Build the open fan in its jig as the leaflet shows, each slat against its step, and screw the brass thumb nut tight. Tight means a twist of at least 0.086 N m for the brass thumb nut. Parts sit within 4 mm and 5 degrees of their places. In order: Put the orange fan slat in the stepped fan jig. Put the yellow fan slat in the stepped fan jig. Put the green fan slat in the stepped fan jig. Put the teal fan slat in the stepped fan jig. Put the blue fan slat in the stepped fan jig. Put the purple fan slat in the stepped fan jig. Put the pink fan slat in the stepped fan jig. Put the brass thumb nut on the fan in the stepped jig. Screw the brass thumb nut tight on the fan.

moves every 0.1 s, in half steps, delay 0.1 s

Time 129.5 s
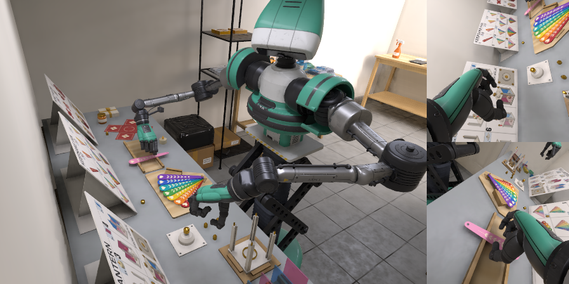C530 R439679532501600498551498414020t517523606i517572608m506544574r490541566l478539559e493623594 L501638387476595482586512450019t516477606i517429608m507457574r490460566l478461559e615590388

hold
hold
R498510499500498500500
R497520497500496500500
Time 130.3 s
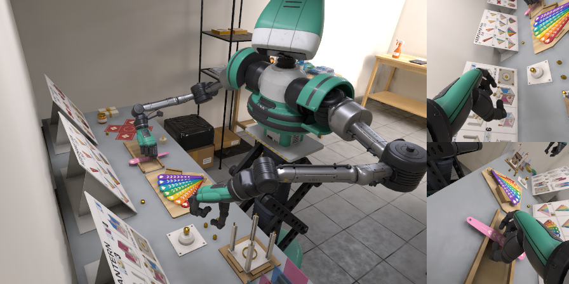C530 R438684532501600498552498415020t517523606i517572608m506544574r490541566l478539559e493625591 L501638387476595482586512450019t516477606i517429608m507457574r490460566l478461559e615590388

hold
hold
hold
R500500500502500501500t501505500i501495499
hold
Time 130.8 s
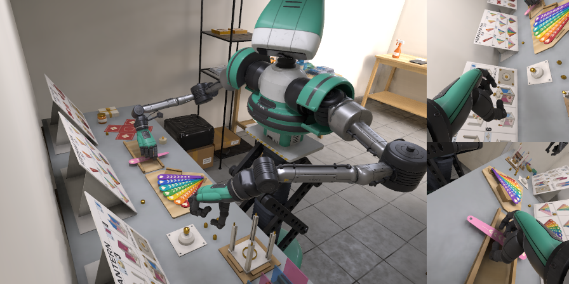C530 R438685532501600499552498415020t517523606i517572608m506544574r490541566l478539559e493625591 L501638387476595482586512450019t516477606i517429608m507457574r490460566l478461559e615590388

Ri501495500
Rt500502500i500495500
hold
Rt499498499i500499499
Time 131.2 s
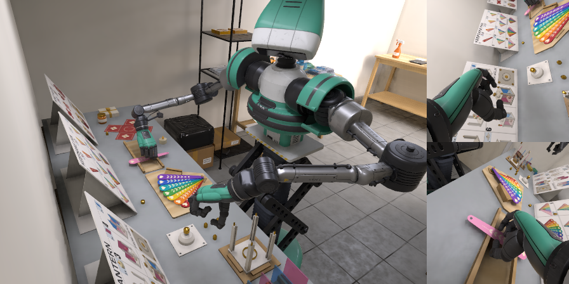C530 R438685532501600499552499415012t518527606i517566608m507544574r490541566l478539559e493625591 L501638387476595482586512450019t516477606i517429608m507457574r490460566l478461559e615590388

Rt500503498i501496497m500500498r500500498l501500499
Rt500507497i501493496m500500497r500500497l501500497
Rt501509497i502492497m500500497
Rt501510497i502490497m500500497r500500497l501500497
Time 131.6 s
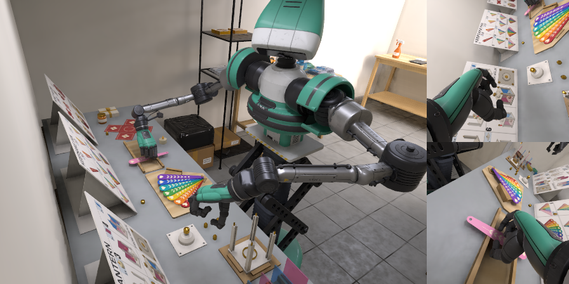C530 R438685532501600499552499415012t517527606i518565607m507544572r490540564l479539557e493625591 L501638387476595482586512450019t516477606i517429608m507457574r490460566l478461559e615590388

R502498501m500500497r500500497
R502496501i501490496m500500497l500500498
R500494500i501490495m500500497r500500497l500500498
R500486500m500500497l500500498
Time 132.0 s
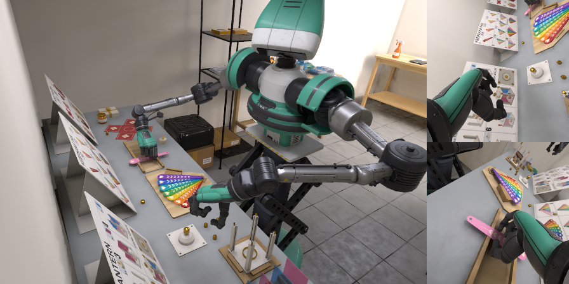C530 R438685532501600499552499415011t518528607i518564608m507544568r490540561l479539555e493625591 L501638387476595482586512450019t516477606i517429608m507457574r490460566l478461559e615590388

R503476497t500508497i502491496m500500497r500501497l500501498
R511464491499504502500t499504498i501495498
R523452479499510504500t499502498i501496498m500501500r500502500l500501500
R546448461497522510500m500500502r500501502l500500502
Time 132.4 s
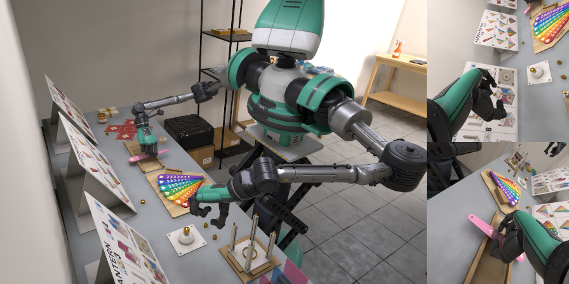C530 R439680531500600499551499414011t518528607i518564608m507544565r490541558l479540552e493624593 L501638387476595482586512450019t516477606i517429608m507457574r490460566l478461559e615590388

R571450441494534513500
R585462429490540512500m500499503r500499502l500500502
R589474421490544507500
R590488420494544498500
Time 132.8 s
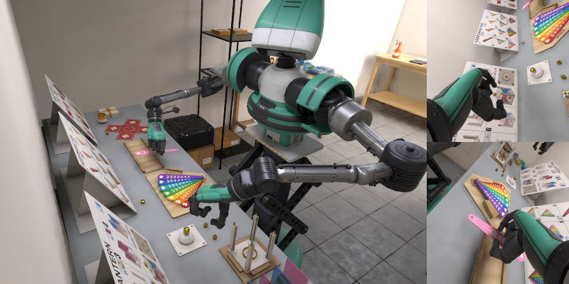C530 R455670517491600497528499404011t518528606i518564608m507544568r490541560l478540555e503619606 L501638387476595482586512450019t516477606i517429608m507457574r490460566l478461559e615590388

R588500417498544491500
R586510418501540490500
R577516426500532494500
R555524447499520498500t499502499
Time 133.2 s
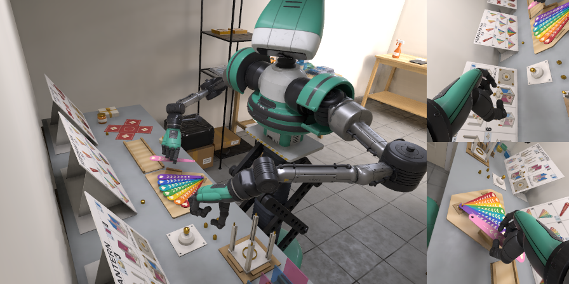C530 R473671500495600499498499400010t518528606i518564608m507543569r490541561l478540555e506628601 L501638387476595482586512450019t516477606i517429608m507457574r490460566l478461559e615590388

R531532471500510500500
R513528489
R504518499
hold
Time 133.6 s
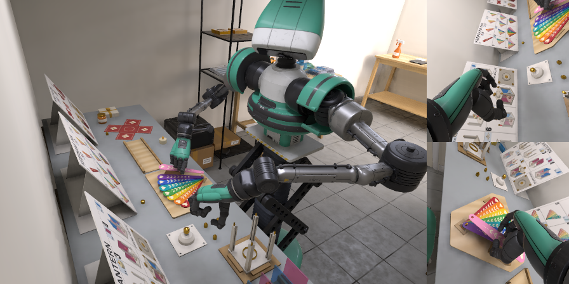C530 R479677495495600499491499400010t518528607i518564608m507543569r490541561l478540555e509632598 L501638387476595482586512450019t516477606i517429608m507457574r490460566l478461559e615590388

hold
R500500500
hold
hold
R500502506498496499500
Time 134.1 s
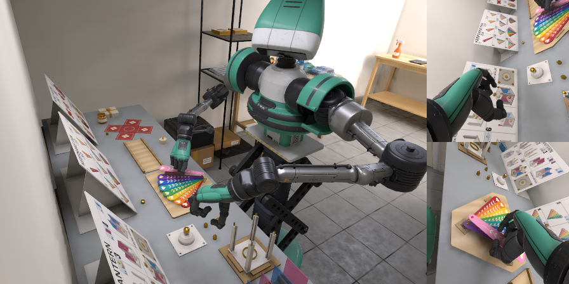C530 R479677495495600499491499400010t518528607i518564608m507543569r490541561l478540555e509632598 L501638387476595482586512450019t516477606i517429608m507457574r490460566l478461559e615590388

R501504511494492500500
R499506510493490502500
R498506506495492503500
R499504502
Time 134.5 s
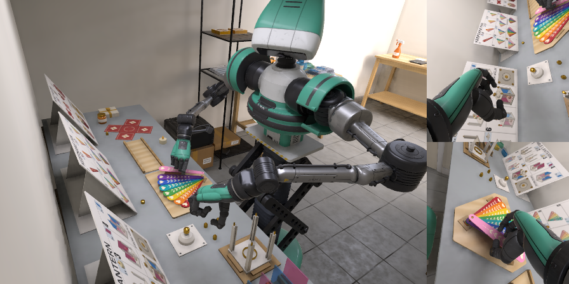C530 R479678496494600495497495400010t518528607i518564608m507543569r490541561l478540555e509630601 L501638387476595482586512450019t516477606i517429608m507457574r490460566l478461559e615590388

hold
hold
R500500500
R501504498
R501508496
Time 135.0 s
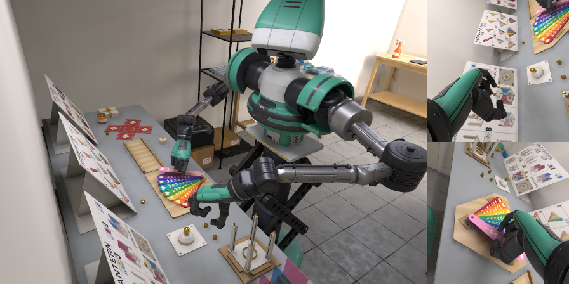C530 R479679496494600495497495400010t518528607i518564608m507543569r490541561l478540555e509630601 L501638387476595482586512450019t516477606i517429608m507457574r490460566l478461559e615590388

R499508496
R499506496
R499506498
hold
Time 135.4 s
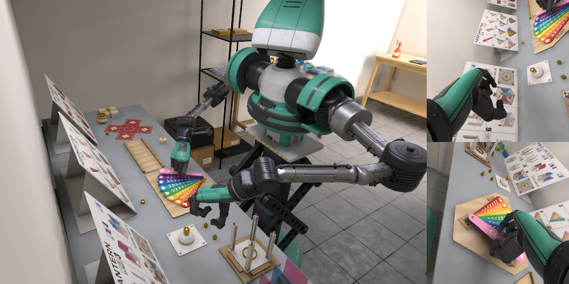C530 R479681496494600495497495400010t518528607i518564608m507543569r490541561l478540555e509631600 L501638387476595482586512450019t516477606i517429608m507457574r490460566l478461559e615590388

R500502500
R501502498
R502502499
R504500501
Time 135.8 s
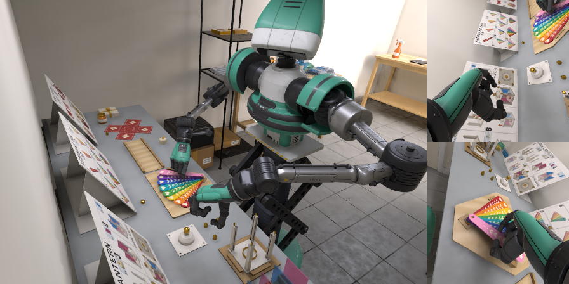C530 R479681495494600495497495400010t518528607i518564608m507543569r490541561l478540555e509631600 L501638387476595482586512450019t516477606i517429608m507457574r490460566l478461559e615590388

R503500503
R499500504
R498502501499500498500
R498508499499500496500
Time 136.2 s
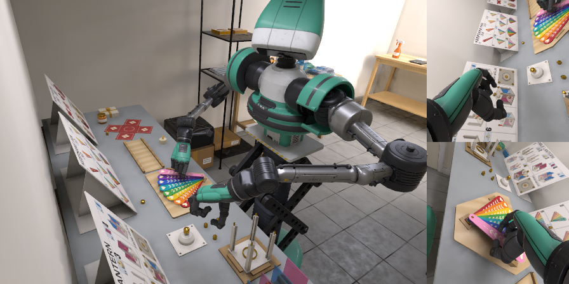C530 R479682496495600494497494400010t518528607i518564608m507543569r490541561l478540555e509631600 L501638387476595482586512450019t516477606i517429608m507457574r490460566l478461559e615590388

R501510498499500496500
R500510500
R500508500
R500498500
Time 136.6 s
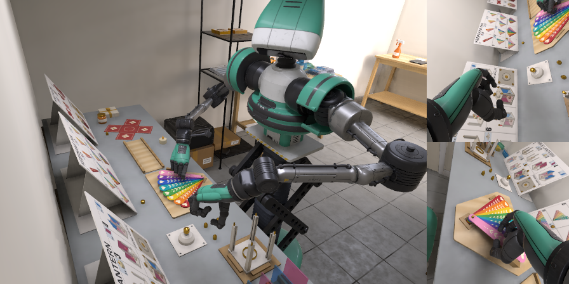C530 R479683496497600494497494400010t518529606i518565608m507543569r490541561l478540555e510631600 L501638387476595482586512450019t516477606i517429608m507457574r490460566l478461559e615590388

hold
hold
hold
hold
hold
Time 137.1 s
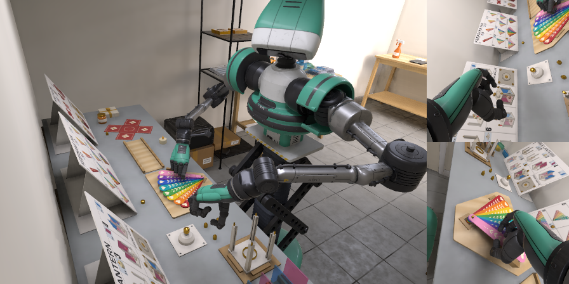C530 R479683495497600494497494400010t518529606i518564608m507543569r490541561l478540555e509631600 L501638387476595482586512450019t516477606i517429608m507457574r490460566l478461559e615590388

R501500502501502498500
R501500504501504498500
R499500504500504500500
R499500504500506500500
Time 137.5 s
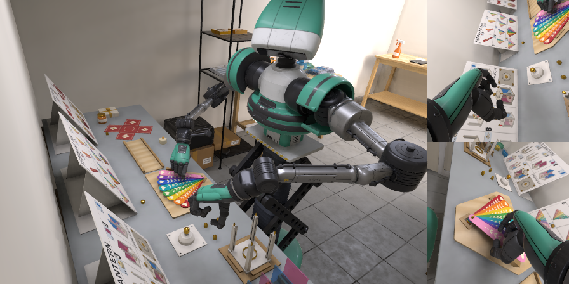C530 R479683496498600494495494400010t517529606i518565608m507543569r490541561l478540555e510631600 L501638387476595482586512450019t516477606i517429608m507457574r490460566l478461559e615590388

hold
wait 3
Rt500501499i500498499
Rt499500500i500499500
Rt500499500i500501500
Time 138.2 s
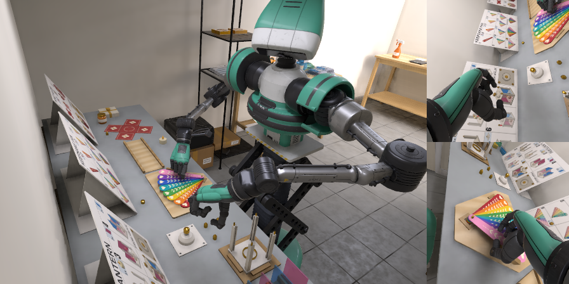C530 R479683496497600494493494400010t517529606i518565608m507543569r490541561l478540555e510631601 L501638387476595482586512450019t516477606i517429608m507457574r490460566l478461559e615590388

Rt500498500i500502500
Rt500497500i500503500
Rt500496500i500503500
Rt499495500i499505500m500500502r500500502l500500502
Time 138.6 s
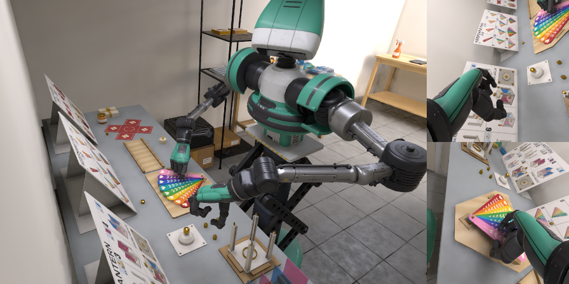C530 R479683496497600494493494400013t517527606i518566608m507543569r490541561l478540555e510631601 L501638387476595482586512450019t516477606i517429608m507457574r490460566l478461559e615590388

Rt499497500m500500504r500499503
Rm500500504
Rm500500503r500500502l500500502
R502498501r500500502
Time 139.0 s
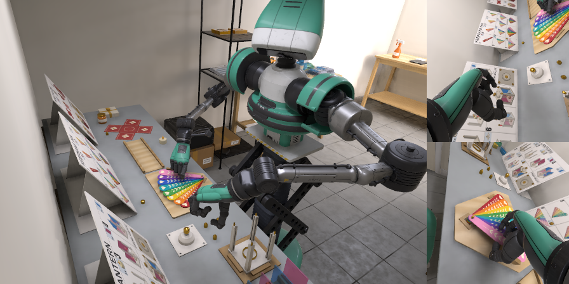C530 R479683496497600494493494400020t516522606i517571608m507543572r490540564l478540557e510631601 L501638387476595482586512450019t516477606i517429608m507457574r490460566l478461559e615590388

R502496501m500500501
R500488500r500500502l501499502
R500480500
R500474500
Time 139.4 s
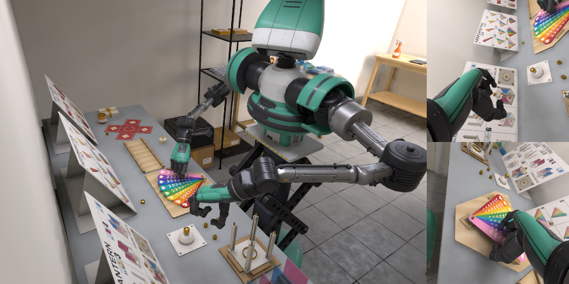C530 R479681496497600494493494400020t516522606i517571608m507543574r490540566l479540559e510631601 L501638387476595482586512450019t516477606i517429608m507457574r490460566l478461559e615590388

R500470500
R500474500
hold
hold
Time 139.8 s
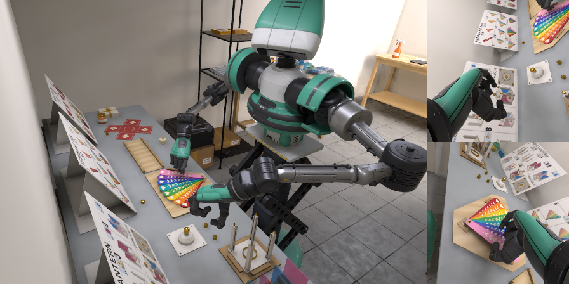C530 R479676496497600494493494400020t516522606i517571608m507543574r490540566l479539560e509629602 L501638387476595482586512450019t516477606i517429608m507457574r490460566l478461559e615590388

hold
R496502484504500499500t501505500i501495500
R493504467509500498500
R488508449513500498500i501495500
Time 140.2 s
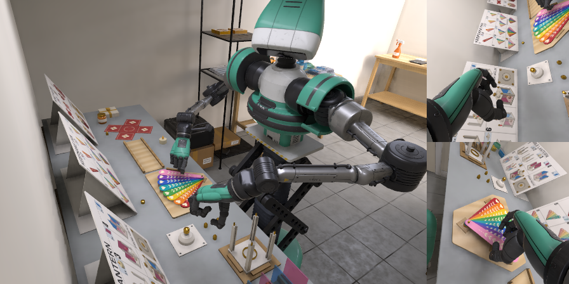C530 R478676494498600497493496400016t517525606i517569608m507543574r490540566l479539560e507632597 L501638387476595482586512450019t516477606i517429608m507457574r490460566l478461559e615590388

R485512435517500499500i500495500
R485512427520500497500t500501500i500495500
R485512429520500497500t500502500i500495500
R488514440517498499500t500503500i501495500
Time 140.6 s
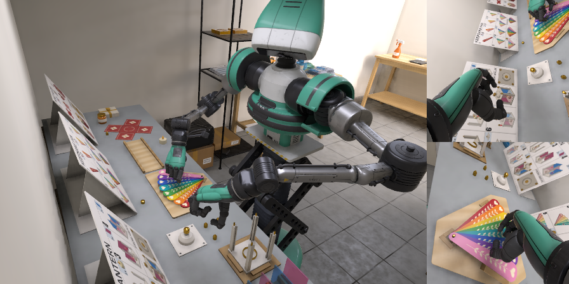C530 R475679481500600509493509401010t517528606i518563608m507543574r490540566l479539560e500640577 L501638387476595482586512450019t516477606i517429608m507457574r490460566l478461559e615590388

R492518456513498499500t501504500i501495500
R496518476506500500500t500504500i500496500
R498514493t500504500i500497500
Rt500503500
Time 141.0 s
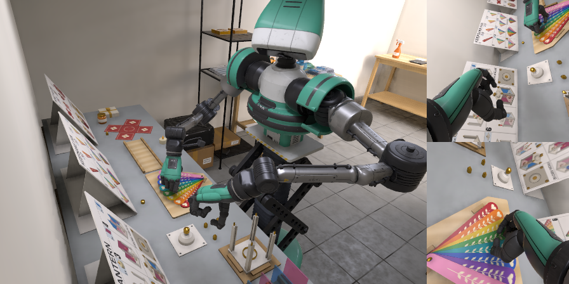C530 R473683474501598518494518402003t518532607i518557608m507543574r490540566l479539560e498641568 L501638387476595482586512450019t516477606i517429608m507457574r490460566l478461559e615590388

Rt500503500
R500500500t500503500
Rt500500499i500498499r500500499
Rt500501500i500500499
R502504501t500500499i500499499
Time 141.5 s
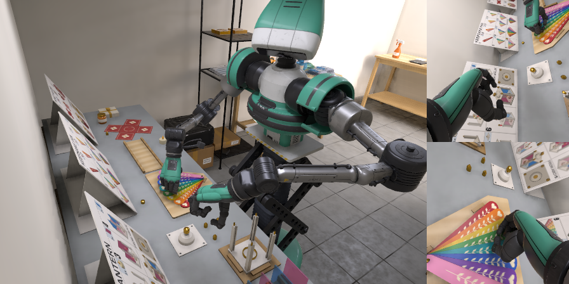C530 R473683474501599517494517402000t517536606i519556608m507543574r490540566l479539560e498642568 L501638387476595482586512450019t516477606i517429608m507457574r490460566l478461559e615590388

R502508501t501504498i501496498m500500498r500500498l500500498
R500510500t501506497i501494497m500500497r500500497l500500497
R500510500m500500497l501500497
R500500500t499499502i499505503m500500502r500500502l500500501
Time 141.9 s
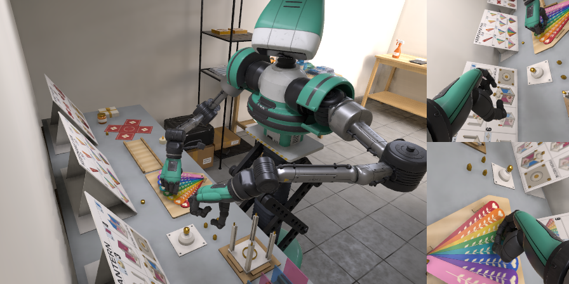C530 R473685474501599517494517402000t518539604i519552605m507543571r491540563l479539558e498642568 L501638387476595482586512450019t516477606i517429608m507457574r490460566l478461559e615590388

Rm500500502r500500502
R499498502i499506504
Ri499505503m499500501r499500501l500500501
Ri499505503
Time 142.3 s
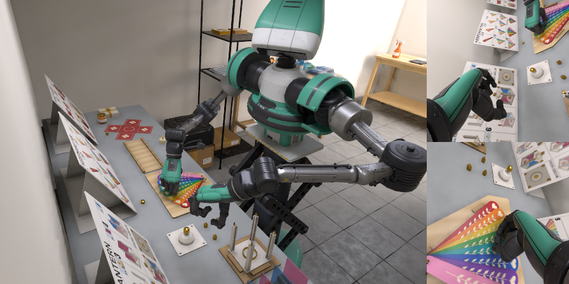C530 R473684474501599517494517402000t517538606i519555607m507543573r491540565l479539559e498642568 L501638387476595482586512450019t516477606i517429608m507457574r490460566l478461559e615590388

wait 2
Ri499504502
R499504502
R496502505502500501500
R496502507
R494502507
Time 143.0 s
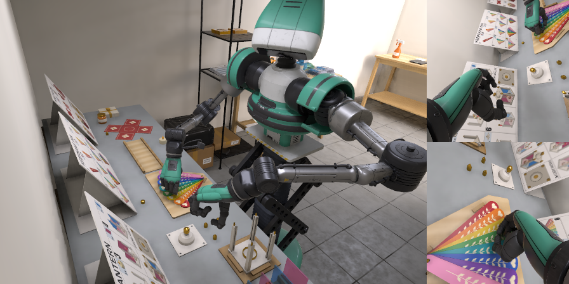C530 R473684474501599517494517402000t517538607i519558608m506543574r490540566l479539560e498641568 L501638387476595482586512450019t516477606i517429608m507457574r490460566l478461559e615590388

Ri499502502
Ri499501502
hold
Ri499501501
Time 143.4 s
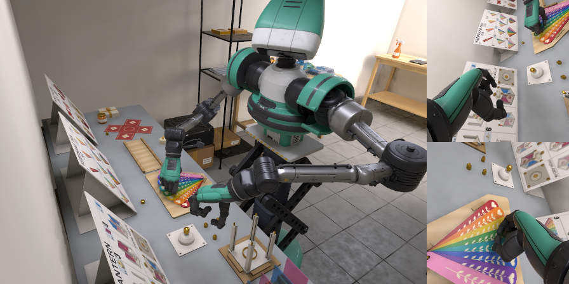C530 R473684475501599517494517402000t517538607i518557609m506543574r490540566l479539560e498641568 L501638387476595482586512450019t516477606i517429608m507457574r490460566l478461559e615590388

Ri499500501
hold
R499498502500502500500
R501490504498502499500
R509480511492500500500
R520472516485500502500i500499499
R535476524483500501500i500498498
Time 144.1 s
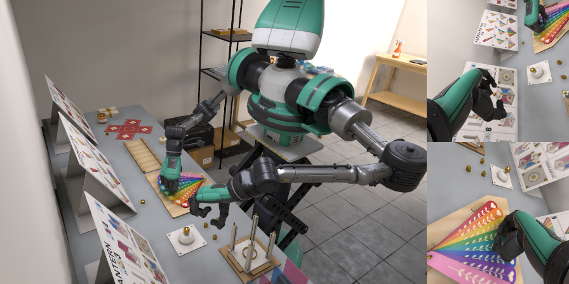C530 R474681476501599513493513401000t517538607i518558610m506543574r490540566l479539560e499641573 L501638387476595482586512450019t516477606i517429608m507457574r490460566l478461559e615590388

R545488532483500501500
R542496527485500500500i500499499
R528498518490500499500
R514498508
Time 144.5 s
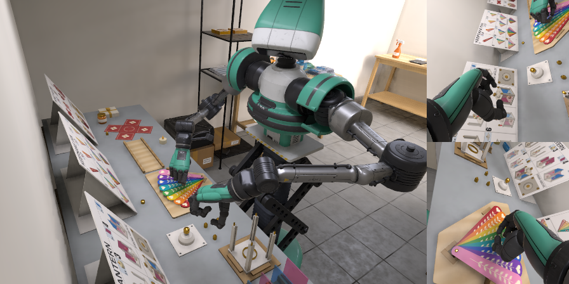C530 R482678481500600502493502400000t517538607i518557608m506543574r490540566l479539560e505640585 L501638387476595482586512450019t516477606i517429608m507457574r490460566l478461559e615590388

hold
hold
hold
R498492501500502500500t500498500i500502500
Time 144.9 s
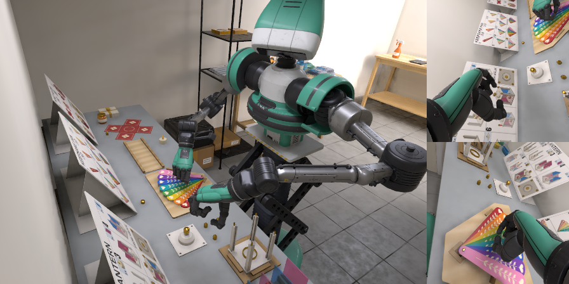C530 R483678481500600501493501400000t517538607i518557608m506543574r490540566l479539560e505640585 L501638387476595482586512450019t516477606i517429608m507457574r490460566l478461559e615590388

R494484498500510500500t500492501i499507500
R477478487498528501500t500490501i499509500
R460478474498546501500
R449488467495558503500t500496500
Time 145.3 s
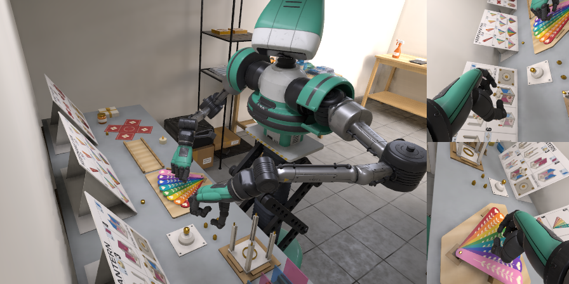C530 R480675480500600500479500402009t517530607i518564608m506543574r490540566l479539560e506642582 L501638387476595482586512450019t516477606i517429608m507457574r490460566l478461559e615590388

R445498466495564505500t501499499
R447502468495566505500t500500499
R449502469493566502500
R451502469493568502500
